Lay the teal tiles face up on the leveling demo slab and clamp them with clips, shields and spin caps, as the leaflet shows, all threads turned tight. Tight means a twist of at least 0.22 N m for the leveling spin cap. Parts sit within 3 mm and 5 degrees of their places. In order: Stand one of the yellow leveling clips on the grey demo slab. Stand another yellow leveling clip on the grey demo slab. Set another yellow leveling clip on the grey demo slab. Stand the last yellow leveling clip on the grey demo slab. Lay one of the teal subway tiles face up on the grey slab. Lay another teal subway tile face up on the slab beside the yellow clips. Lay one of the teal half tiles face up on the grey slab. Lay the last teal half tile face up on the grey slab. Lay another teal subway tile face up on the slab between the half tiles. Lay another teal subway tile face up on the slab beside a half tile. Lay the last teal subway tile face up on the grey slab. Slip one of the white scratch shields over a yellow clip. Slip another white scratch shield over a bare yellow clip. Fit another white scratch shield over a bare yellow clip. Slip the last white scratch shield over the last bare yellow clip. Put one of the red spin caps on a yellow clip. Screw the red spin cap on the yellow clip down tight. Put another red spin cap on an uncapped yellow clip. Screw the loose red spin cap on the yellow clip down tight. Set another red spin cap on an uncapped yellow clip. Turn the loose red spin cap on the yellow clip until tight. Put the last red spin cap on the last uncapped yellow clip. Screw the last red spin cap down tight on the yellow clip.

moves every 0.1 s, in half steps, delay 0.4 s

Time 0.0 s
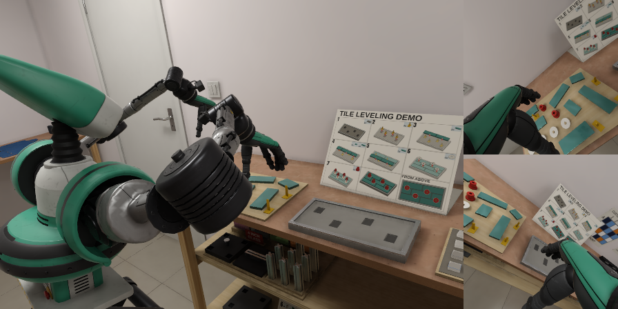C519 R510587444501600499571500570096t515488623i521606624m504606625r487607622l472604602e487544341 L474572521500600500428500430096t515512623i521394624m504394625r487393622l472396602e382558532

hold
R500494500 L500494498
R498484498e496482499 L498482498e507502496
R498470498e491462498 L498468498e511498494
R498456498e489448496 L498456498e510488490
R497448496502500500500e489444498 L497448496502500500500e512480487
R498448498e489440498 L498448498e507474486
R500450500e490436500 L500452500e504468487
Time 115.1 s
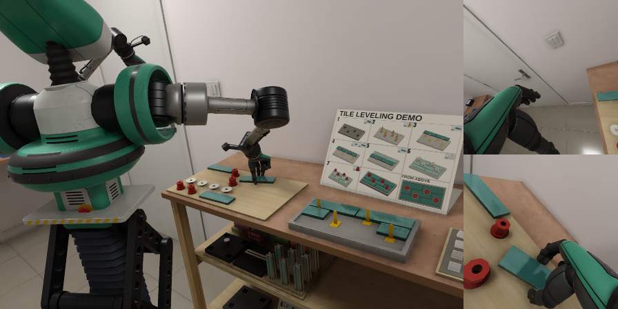C519 R513638553501600503538497593054t514511624i524580625m506580625r490540567l479539560e522547458 L407533585501600500481500402096t515512623i521394624m504394625r487393622l472396602e338534535

Rm500495500
Ri500503500m500498500
Rt501507500i500496500r500500499l500500499
Rt502514499i499491499m500496498r500500497l500500497
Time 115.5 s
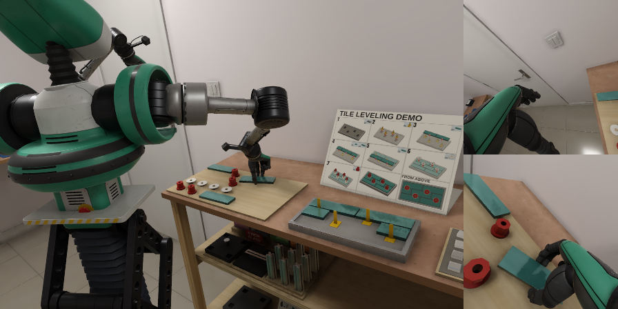C519 R513638552501600502538498593048t514512624i524575625m506575625r490540567l479539560e522547458 L407533585501600500481500402096t515512623i521394624m504394625r487393622l472396602e338534535

Rt502522497i499488498m500492497l501500497
Rt502522497r500500497
R502498500t502523497i499491499m500491498r500500497l501501497
R502488502r500500497
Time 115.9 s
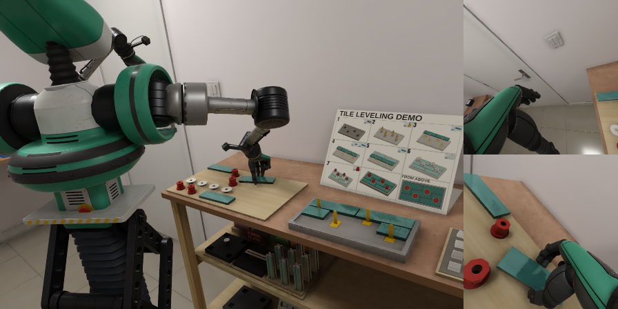C519 R513638553501600502538497593048t514511624i524576625m506573625r490540566l479539560e522547458 L407533585501600500481500402096t515512623i521394624m504394625r487393622l472396602e338534535

R500476502m499490498r500500497
R498470500t501520497i499489498m499489497r500500497l500500498
R500476498l500500498
R500484500r500501497l500500498
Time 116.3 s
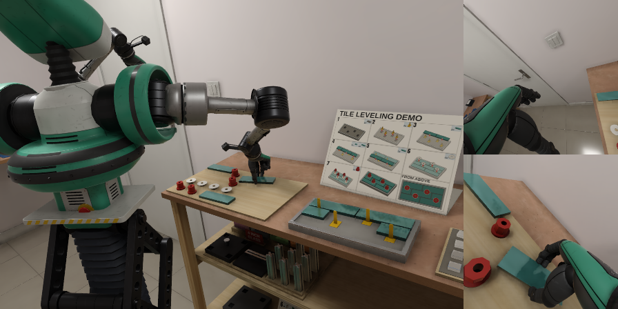C519 R513638552501600502538498593043t514515624i523573625m507573625r490540562l479540556e522547458 L407533585501600500481500402096t515512623i521394624m504394625r487393622l472396602e338534535

hold
Rl500501498
Rt501521496r499501499
R500482500
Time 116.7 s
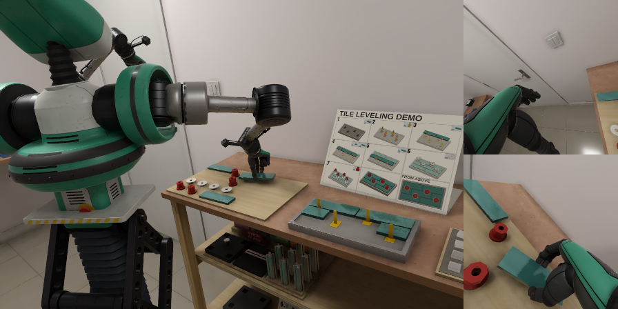C519 R513634552501600503538497592043t514515624i523573626m506573625r491540559l479540553e522546456 L408533585500600500481500402096t515512623i521394624m504394625r487393622l472396602e338534535

R500454498
R507432486r500501499l500501500
R521428463500504500500
R540444437502508500500
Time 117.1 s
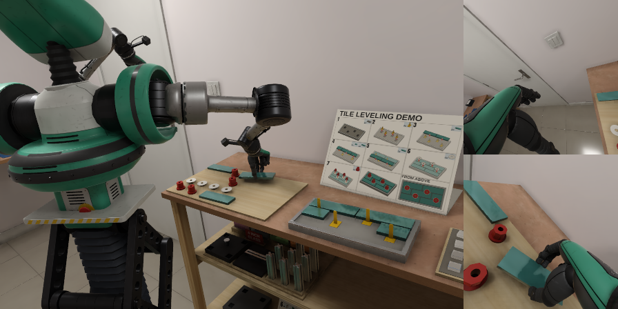C519 R513633553501600503538497592043t514515624i523573626m506573625r490541557l479541551e522545456 L408533585500600500481500402096t515512623i521394624m504394625r487393622l472396602e338534535

R555468416502510500500
R560490400502510502500
R561496398502510502500
R561496398502510502500
